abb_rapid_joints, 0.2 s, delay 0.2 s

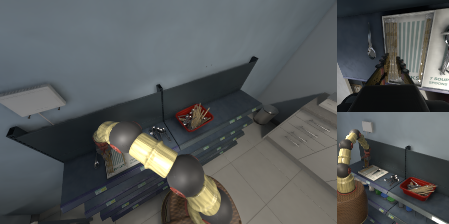R joints -49 39 31 66 17 38 20, 462 578 65, -6 20 -98, 28 -94 -21, 20. Torso joints 447. Base. Camera 54 184 956, 65 -14 -75, -20 -98 1
MoveAbsJ [-49.3,38.8,31.1,66.3,16.8,37.9,19.9], vmax, fine, tool0;
g_MoveTo 20.3;
Set_torso [447.5];
Set_base [0.0,0.0,0.0];

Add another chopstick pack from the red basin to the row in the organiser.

MoveAbsJ [-49.0,37.2,31.1,67.3,16.6,38.7,19.8], vmax, fine, tool0;
Set_base [0.0,-0.2,0.0];
